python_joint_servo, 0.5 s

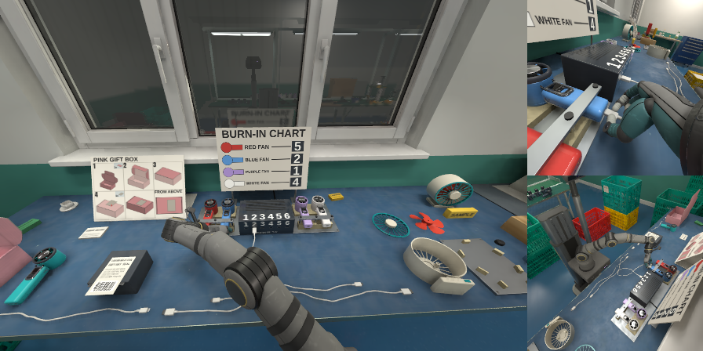R joints -45 57 10 52 126 -93 -16, 519 294 44, 55 -7 -83, -6 -100 4, 2, tips 15 28 91, 15 48 92, 5 38 52. Torso joints 364. Base. Camera 28 156 618, 85 -4 -53, -4 -100 0
arm.servo_j([-0.780, 1.002, 0.172, 0.905, 2.195, -1.631, -0.282])
arm.gripper.move(0.002)
arm.move_thumb(0.015, 0.028, 0.091)
arm.move_index(0.015, 0.048, 0.092)
arm.move_middle(0.005, 0.038, 0.052)
torso.move(0.364)
base.move(0.000, 0.000, 0.000)

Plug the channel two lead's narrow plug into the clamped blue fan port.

arm.servo_j([-0.776, 1.048, 0.167, 0.824, 2.191, -1.651, -0.314])
arm.gripper.move(0.000)
arm.move_thumb(0.020, 0.051, 0.076)
arm.move_index(0.021, 0.027, 0.076)
arm.move_middle(0.005, 0.037, 0.053)
